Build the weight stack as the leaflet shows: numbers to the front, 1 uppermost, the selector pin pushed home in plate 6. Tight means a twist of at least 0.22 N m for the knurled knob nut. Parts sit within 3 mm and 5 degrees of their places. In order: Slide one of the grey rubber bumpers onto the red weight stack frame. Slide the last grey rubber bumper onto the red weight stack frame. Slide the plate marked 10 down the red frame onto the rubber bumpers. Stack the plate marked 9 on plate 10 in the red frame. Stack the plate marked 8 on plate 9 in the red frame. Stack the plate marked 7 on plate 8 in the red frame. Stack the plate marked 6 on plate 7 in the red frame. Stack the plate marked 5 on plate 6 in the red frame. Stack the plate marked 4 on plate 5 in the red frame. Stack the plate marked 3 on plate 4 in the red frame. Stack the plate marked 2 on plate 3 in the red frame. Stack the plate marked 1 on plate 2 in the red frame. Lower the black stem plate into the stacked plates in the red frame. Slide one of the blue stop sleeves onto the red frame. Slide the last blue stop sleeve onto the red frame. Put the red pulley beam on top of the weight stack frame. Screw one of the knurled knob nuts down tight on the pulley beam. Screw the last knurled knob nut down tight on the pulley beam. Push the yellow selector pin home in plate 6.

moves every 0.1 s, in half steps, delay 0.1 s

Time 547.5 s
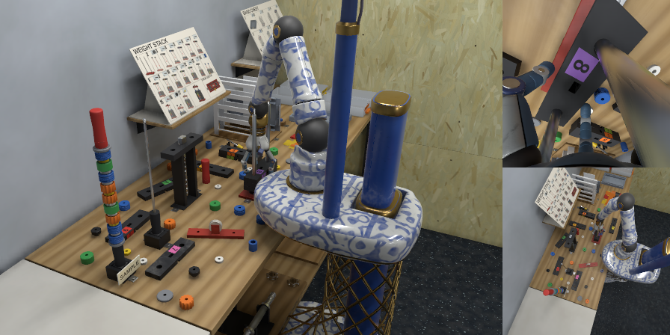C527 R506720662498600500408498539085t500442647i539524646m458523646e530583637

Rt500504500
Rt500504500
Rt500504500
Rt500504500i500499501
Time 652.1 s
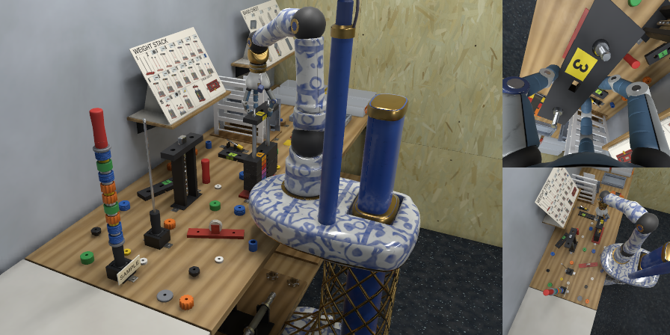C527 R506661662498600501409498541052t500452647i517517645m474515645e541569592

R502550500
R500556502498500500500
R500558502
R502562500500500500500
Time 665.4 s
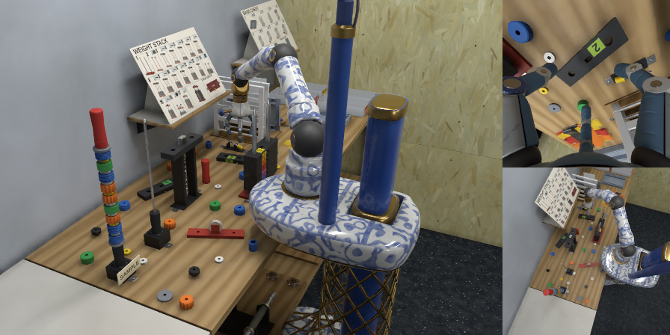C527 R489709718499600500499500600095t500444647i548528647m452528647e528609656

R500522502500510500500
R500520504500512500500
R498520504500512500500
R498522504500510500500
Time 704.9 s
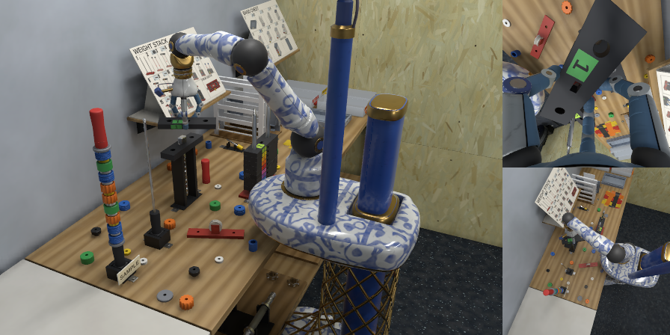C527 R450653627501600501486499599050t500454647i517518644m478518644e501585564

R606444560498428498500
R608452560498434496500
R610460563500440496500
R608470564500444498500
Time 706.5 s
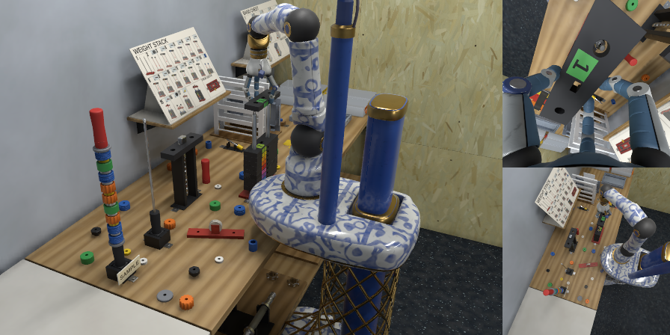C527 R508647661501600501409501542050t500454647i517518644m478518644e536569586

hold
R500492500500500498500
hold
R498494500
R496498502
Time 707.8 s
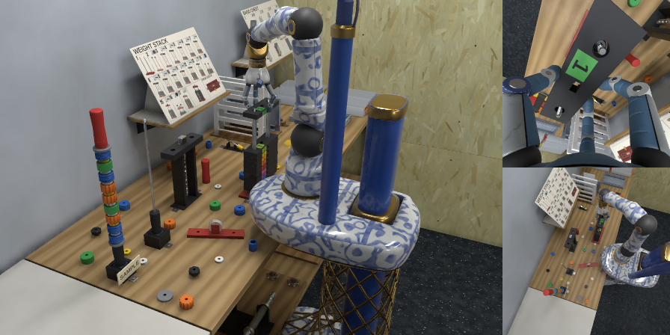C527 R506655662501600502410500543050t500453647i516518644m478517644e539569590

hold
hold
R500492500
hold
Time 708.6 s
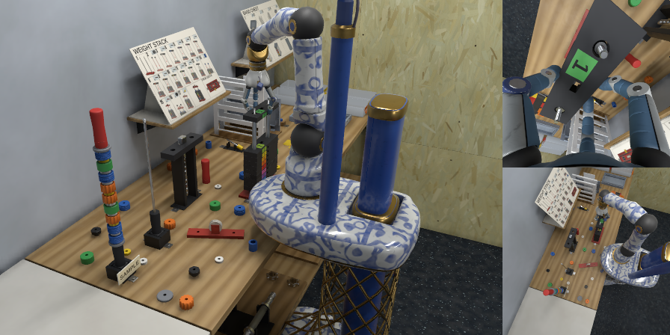C527 R506658662500600502409500542050t500453647i516518644m478517644e540569591

R500528502496498502500
R500540500496498502500
R500548500e525506545
R500552500498500500500i494475491m503483496e523510549
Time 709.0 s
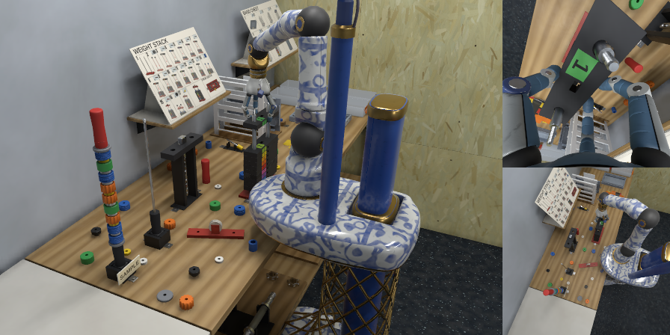C527 R506666662499600499409499542050t500453647i516518644m478517644e545569598

R500554500498500500500e519512548
R500550500e515512544
R500546498e512512540
R500540498e508512533
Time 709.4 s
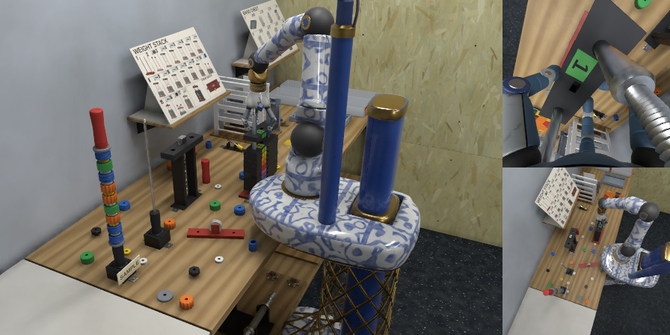C527 R506679662499600498409500542050t500453647i516517644m477517644e550572609

R500534500e503512528
R500522500e500508520
R500512498e501506512
R500506500e499504508
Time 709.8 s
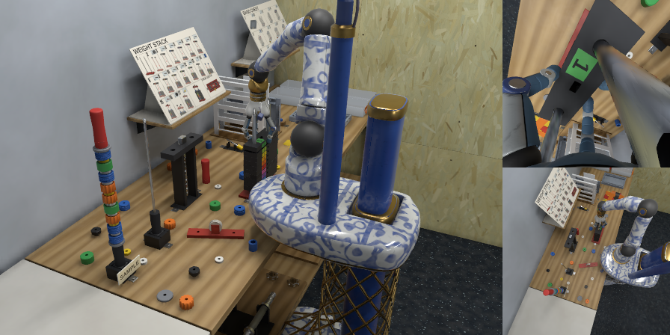C527 R506686662499600498409500541050t500453647i517518644m478517644e551574616

R500502500e499502506
Re500502504
hold
hold
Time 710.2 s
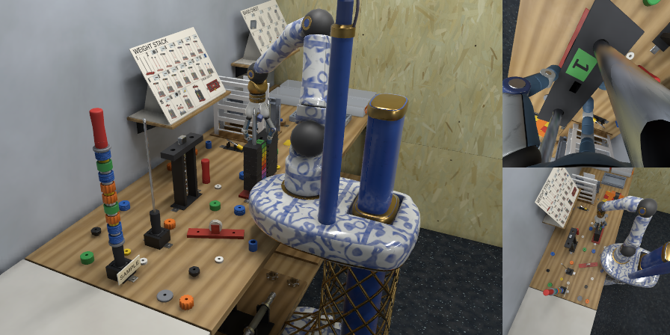C527 R506687662500600498409500542050t500453647i517518644m478517644e551575617

R500506498t500518496i496488496m503494498
R500506498500500504500t500499500i500499500m501500500
Ri501500500m499500500
Rt500499500i502500500m498500500
R502502500t500499500i503500500m497500500
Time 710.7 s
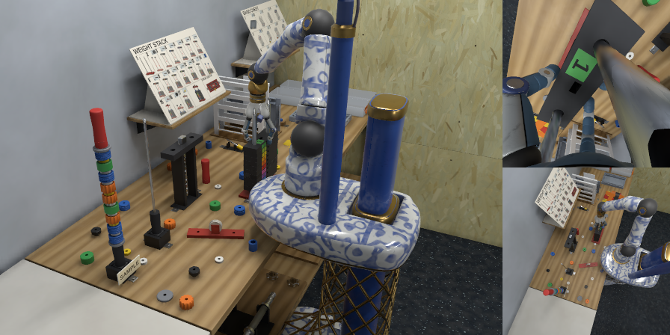C527 R506687662499600498409500542052t500451647i517519644m478518644e551575617

Rt500498500i503501500m496501500
Rt500492500i516505502m484506502
Rt500491500i526510502m478508502
Rt500496500i522506502m484506502
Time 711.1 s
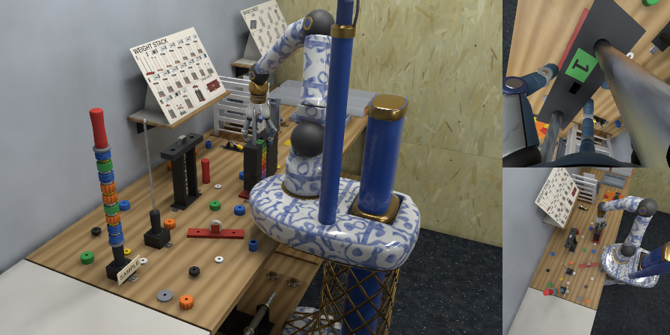C527 R506688662498600498409499542063t500447647i522521645m472520645e552575618

Rt500501500i512502501m493502501
Rt500504500
Rt500504500
Rt500505500i500499500
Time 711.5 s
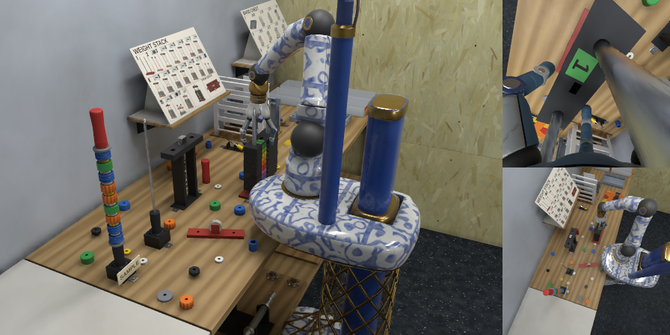C527 R506688662498600498409499542089t500444647i543526647m457525647e552575617

Rt500505500
hold
R500496500t500494500i506503500m493504500
R500492500t500487500i511506500m489506500
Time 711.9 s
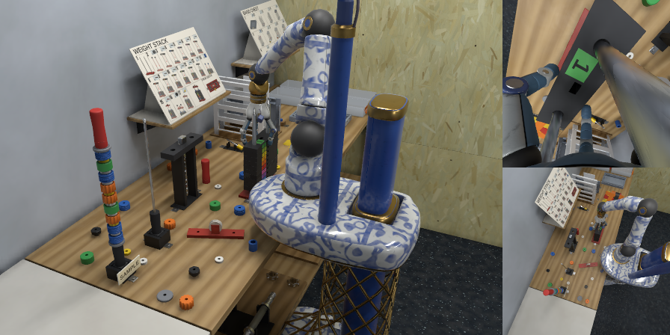C527 R506688662498600498409499542085t500449647i544525647m457525647e552575617

R500482498
R502468498
R504444498
R504420500e478478431
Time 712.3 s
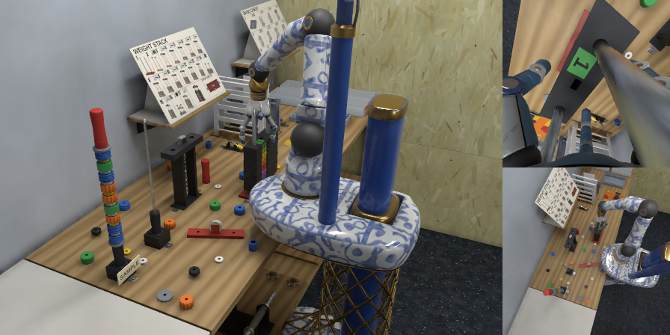C527 R507684662498600498409499542108t500437647i554531647m447531647e551574614

R503404494e459478413
R497394488500500500500
R487402470
R471420451502502502500e422502391
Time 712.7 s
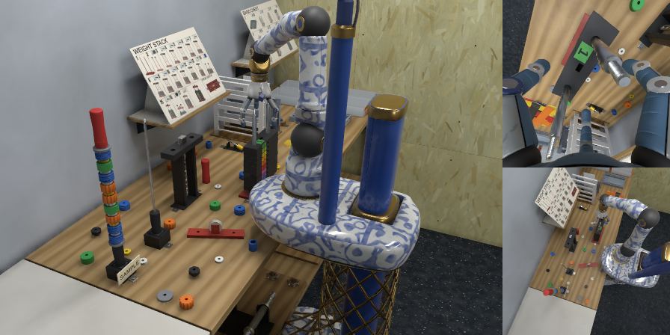C527 R507665661498600499409499542110t500437647i554531647m446531647e543569596

R453448430
R435474416502502502500
R419492416
R404502425500500502500
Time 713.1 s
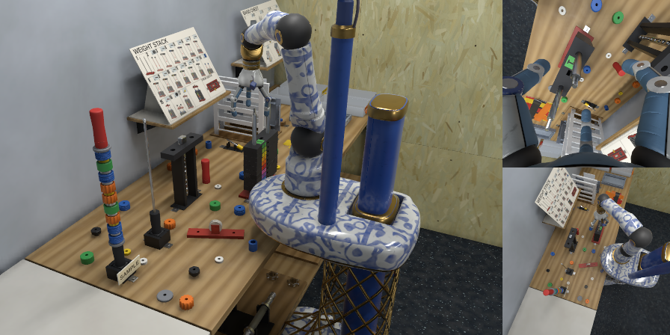C527 R498653648497600501410497543110t500437647i554531647m446531647e528571574

R392510440500500504500e487506487
R385514453e485502512
R378512458e464506518
R375512462e439518505
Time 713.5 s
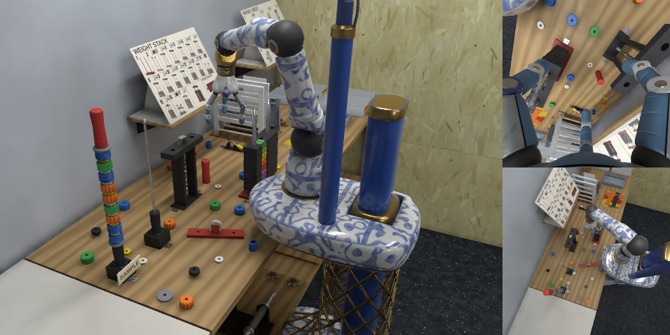C527 R476655634496600502410496543110t500437647i554531647m446531647e523573569

R375514462e422532491
R375514464502500504500
R379514464
R389514465
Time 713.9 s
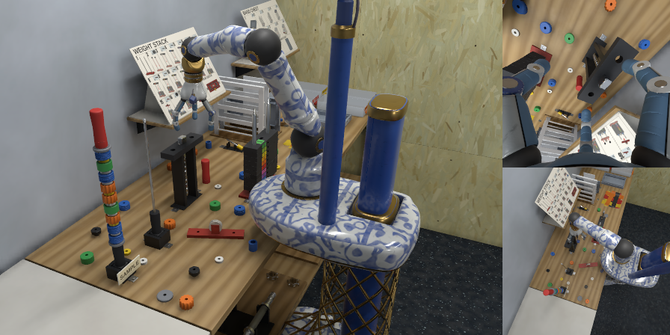C527 R450658627496600502410496543110t500437647i554531647m446531647e507580568

R407512471
R432508480
R459504487
R483500494
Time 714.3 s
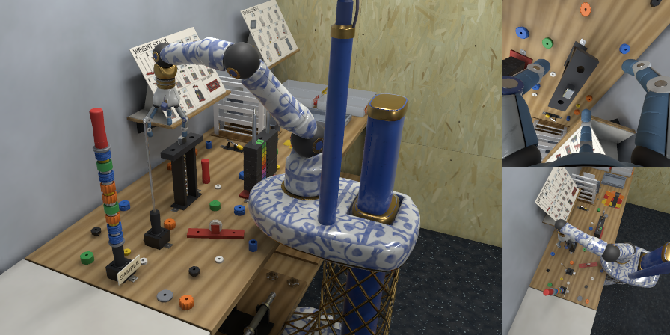C527 R430661621496600502410495543110t500437647i554531647m446531647e494588567

hold
hold
hold
B499498500
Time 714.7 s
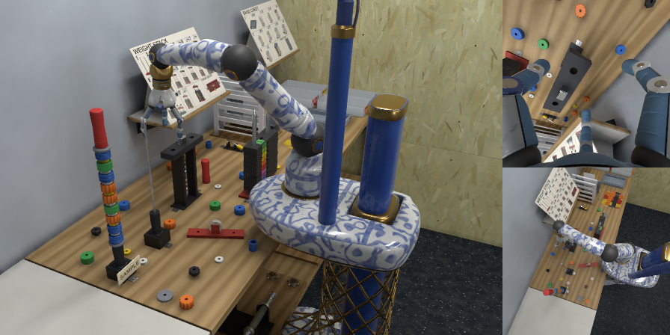C527 R428661620495600502410495543110t500437647i554531647m446531647e493589567

B497491500
B494482500
B490473501
B487465501
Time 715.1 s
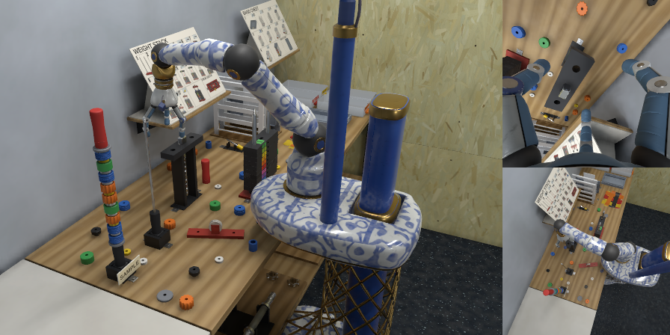C527 R430661623495600502410495543110t500437647i554531647m446531647e496589570

B485459501
B483454500
B483452500
B483452501
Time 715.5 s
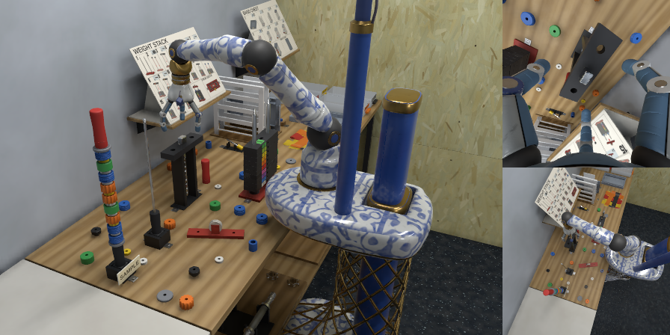C527 R443661635495600502410495543110t500437647i554531647m446531647e509589582

B484455501
B485460501
B488467500
B490474500
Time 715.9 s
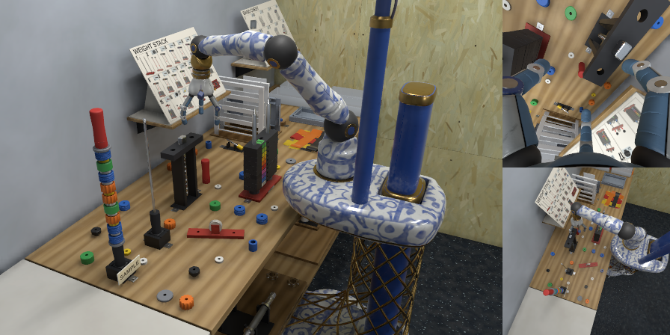C527 R458661649495600502410494543110t500437647i554531647m446531647e524589596

B494482500
hold
hold
hold
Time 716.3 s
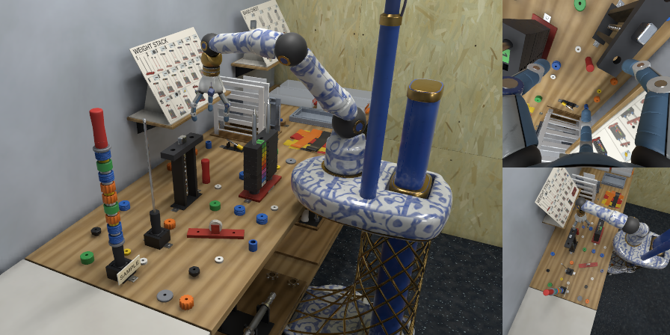C527 R464661655495600502410494543110t500437647i554531647m446531647e530589602

hold
hold
hold
hold
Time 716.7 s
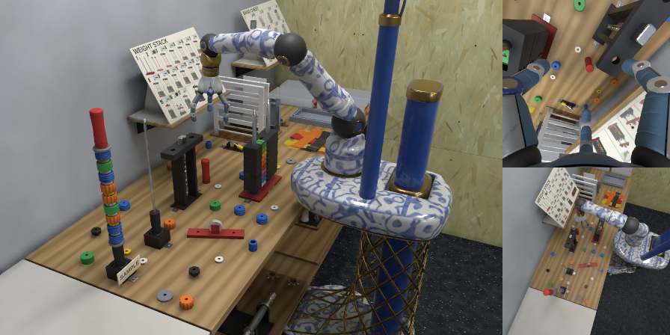C527 R464661655495600502410494543110t500437647i554531647m446531647e530589602

R485500490
R468500478
R444502464
R425504451502502502500
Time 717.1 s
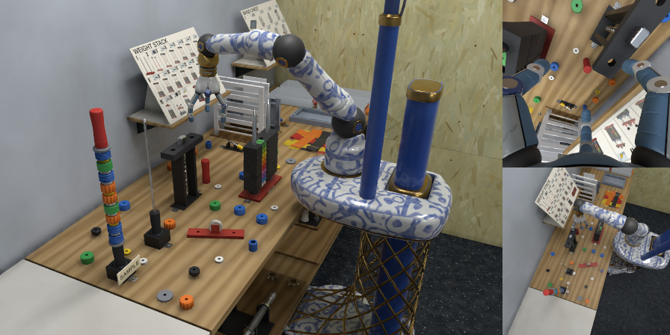C527 R461661653495600502410495543110t500437647i554531647m446531647e528590602

R415510448
R419520451
R434532460e458550497
R453538471500500502500
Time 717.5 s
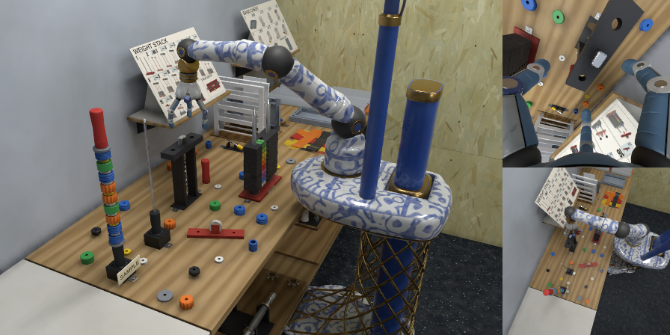C527 R444664642495600503410494544110t500437647i554531647m446531647e519599602

R475536485
R491530495
R498516500
hold
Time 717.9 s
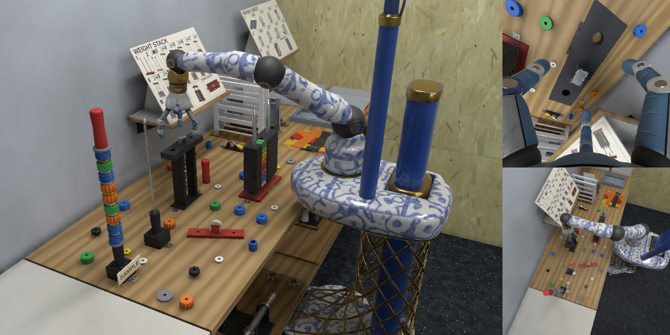C527 R437671639494600503410494544110t500437647i554531647m446531647e514606601

hold
hold
R500508502t500506500i496498500m504498500
R500516502
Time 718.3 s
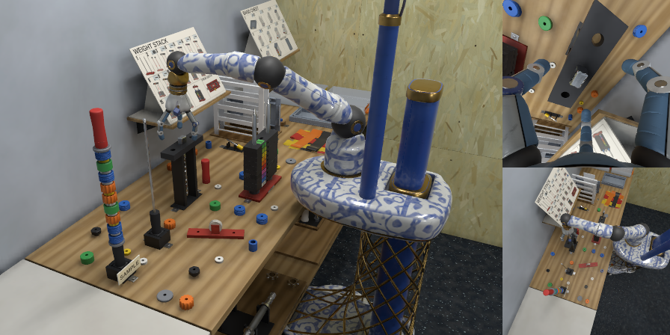C527 R437672638494600503410493544110t500437647i554531647m446531647e514606600

R500528502m504498500
R500536500t500501500i497498500m503498500
R498542500t500509500i487492500m513492500
R500544500t500501500i499499500m501500500
